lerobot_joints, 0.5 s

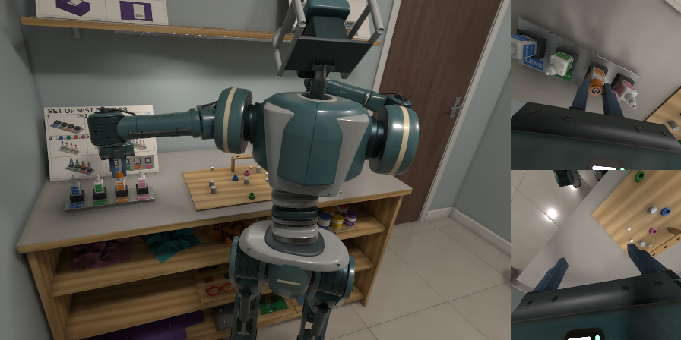R joints 92 14 -80 96 -87 100 -98, 416 3 256, 0 0 -100, 0 100 0, 110. L joints 95 120 -107 92 87 -77 -165, 163 660 103, 0 0 -100, 68 -74 0, 25. Torso joints 441. Base. Camera -767 36 663, 89 11 -44, 17 -98 8
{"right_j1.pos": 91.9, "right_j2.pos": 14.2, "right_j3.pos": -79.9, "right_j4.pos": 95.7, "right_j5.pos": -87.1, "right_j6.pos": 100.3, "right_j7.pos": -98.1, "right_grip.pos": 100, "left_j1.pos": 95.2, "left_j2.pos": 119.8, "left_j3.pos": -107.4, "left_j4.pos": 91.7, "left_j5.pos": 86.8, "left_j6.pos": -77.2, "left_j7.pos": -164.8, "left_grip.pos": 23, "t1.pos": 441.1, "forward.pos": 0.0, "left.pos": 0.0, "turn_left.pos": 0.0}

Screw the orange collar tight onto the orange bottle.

{"right_j1.pos": 91.9, "right_j2.pos": 14.3, "right_j3.pos": -79.9, "right_j4.pos": 95.7, "right_j5.pos": -87.1, "right_j6.pos": 100.3, "right_j7.pos": -98.1, "right_grip.pos": 100, "left_j1.pos": 95.2, "left_j2.pos": 119.7, "left_j3.pos": -107.5, "left_j4.pos": 91.6, "left_j5.pos": 86.8, "left_j6.pos": -77.1, "left_j7.pos": -164.6, "left_grip.pos": 36, "t1.pos": 441.0, "forward.pos": 0.1, "left.pos": 0.1, "turn_left.pos": 0.0}
